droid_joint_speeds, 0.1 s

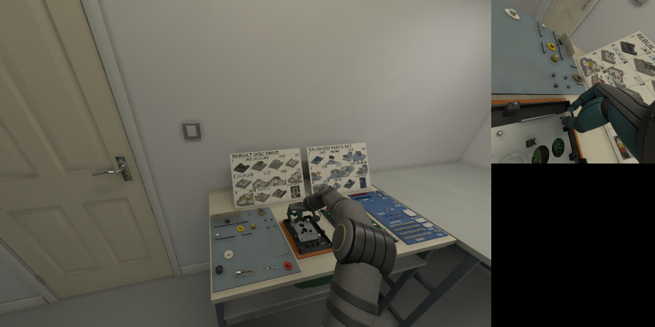R joints 45 38 18 78 31 57 -89, 536 -178 48, 1 1 -100, 74 67 2, 0, tips 13 29 104, 14 51 105, 5 33 56. Torso joints 427. Base. Camera 30 141 629, 87 -16 -46, -18 -98 0

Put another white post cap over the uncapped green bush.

[0.00, 0.02, 0.00, 0.02, 0.00, -0.03, -0.02, 1.00, 0.000, 0.000, 0.000, 0.000, 0.000, 0.000, 0.000, 0.000, 0.000, 0.000, 0.000, 0.000, 0.00]
